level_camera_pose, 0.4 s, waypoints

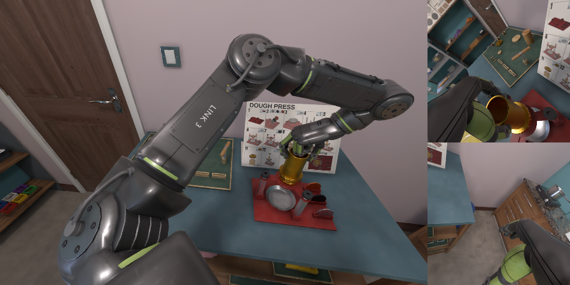R 496 322 -62, 0 100 0, 78 0 63, 96, tips 15 -12 123, 21 106 124, 4 106 125, -13 107 122, -28 104 102. L 253 334 362, 0 100 -1, 95 0 -31, 49, tips 14 -15 124, 24 -78 126, 7 -79 125, -10 -43 56, -22 -42 51. Base. Head 51 38. Camera 573, 0 62 79, 100 0 0
R624581234500600500578500563096t500500500i500500500m500500500r500500500l500500500 L563584341500600499595500469049t500500500i500500500m500500500r500500500l500500500 B500500500 E500500

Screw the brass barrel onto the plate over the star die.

R624581234500600500577500563096 L563586341500600499595500468034t501478496i499511498m500511498l501501501
